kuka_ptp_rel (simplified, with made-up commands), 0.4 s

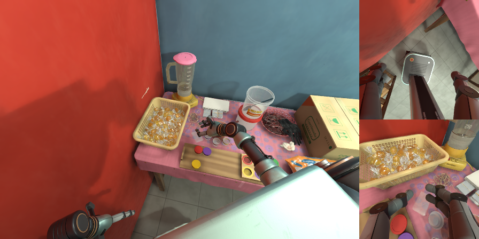R joints -1 24 80 61 -39 35, 562 -324 130, 70 33 -64, 48 -88 7, 24, tips 0 -20 145, 12 20 146, -12 21 146. L joints -29 -5 124 7 -92 98, 272 179 130, 6 -19 -98, 17 -97 19, 126, tips 0 75 145, 12 -74 147, -12 -74 147. Torso joints 858. Base. Camera 122 -29 863, 57 -23 -79, -37 -93 0

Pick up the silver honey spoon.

R: PTP_REL {A1 -9.54, A2 1.56, A3 6.86, A4 9.62, A5 18.50, A6 18.76}
R: GRIP(27.7)
